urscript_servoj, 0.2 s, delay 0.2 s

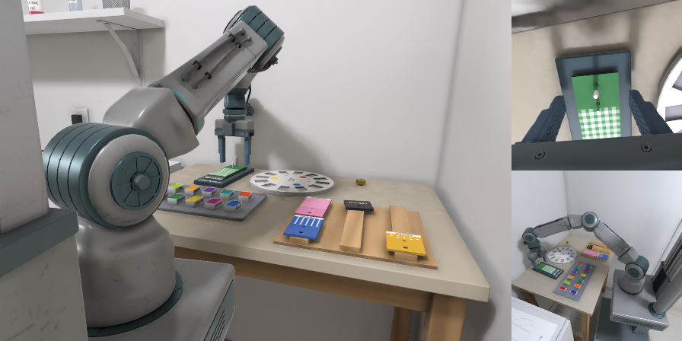R joints 25 57 51 69 -43 74 38, 692 5 44, -2 0 -100, -23 -97 1, 72. Torso joints 405. Base. Camera -296 -246 255, 96 18 -23, 19 -98 1
servoj([0.4327, 0.9918, 0.8911, 1.1969, -0.7449, 1.2941, 0.6607])
rq_move(88)
set_torso([0.405])
set_base([0.000, 0.000, 0.0000])

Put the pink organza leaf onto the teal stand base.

servoj([0.5498, 0.8137, 0.8640, 1.3863, -0.6275, 1.2378, 1.0124])
set_base([0.000, 0.000, 0.0001])
